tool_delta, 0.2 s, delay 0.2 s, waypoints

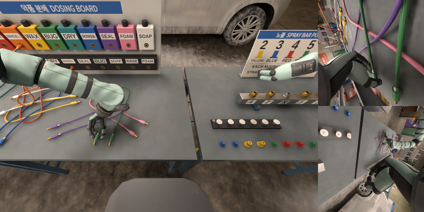R 347 252 319, 1 60 80, -95 27 -19, 0, tips 15 31 90, 16 48 92, 5 37 63. L -263 478 191, -8 67 -73, 91 -25 -33, 25, tips 13 -11 104, 15 -48 92, 3 -49 105. Base. Head 0 45. Camera 1327, 0 81 58, 100 0 0

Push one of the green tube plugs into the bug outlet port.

R500500500t500500500i500500500m500500500 L500500499500500500483t500482500i500499500m500500500 B500499500 E499500
